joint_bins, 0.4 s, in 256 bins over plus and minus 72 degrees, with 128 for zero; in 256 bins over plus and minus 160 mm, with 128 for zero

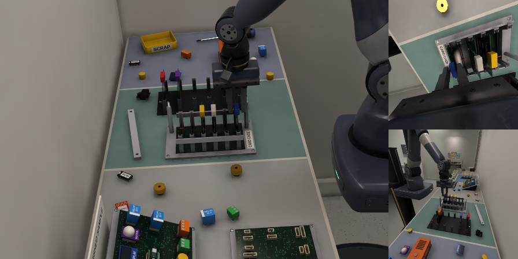R joints 16 28 107 0 45 -110, 404 -99 100, -1 0 -100, 100 8 -1, 21. Torso joints 541. Base. Camera 379 1044 865, 10 -80 -59, -100 -7 -7

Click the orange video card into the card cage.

139 124 116 128 144 117 48 128 128 128 128
